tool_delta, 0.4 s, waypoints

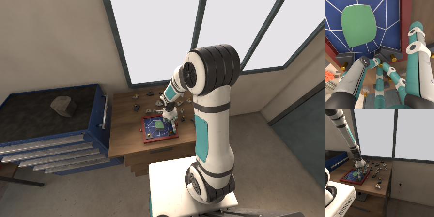R 59 747 482, 11 99 8, 83 -14 55, 6, tips 0 -12 146, 99 -33 140, 8 9 147, -6 8 146, -89 -29 145. Base. Camera 804, 0 79 62, 100 0 0

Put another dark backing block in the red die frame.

R500500507500500500494t501516490i500500501m491487491r508491493l499500500 B500500500
